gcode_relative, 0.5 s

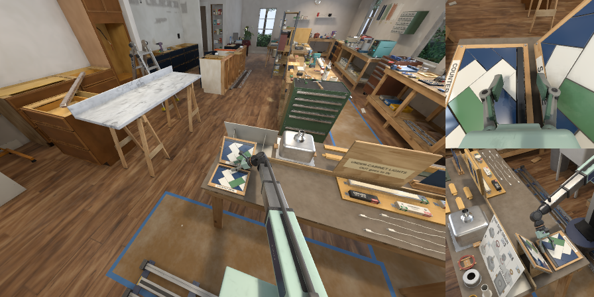R 762 346 862, 2 80 -60, 100 -1 2, 65. Base. Camera 35 196 1685, 71 23 -66, 31 -95 0

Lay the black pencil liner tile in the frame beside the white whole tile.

G91 G1 X-64.9 Y-53.8 Z79.6 A-2.0 B0.8 C0.1 S64.9
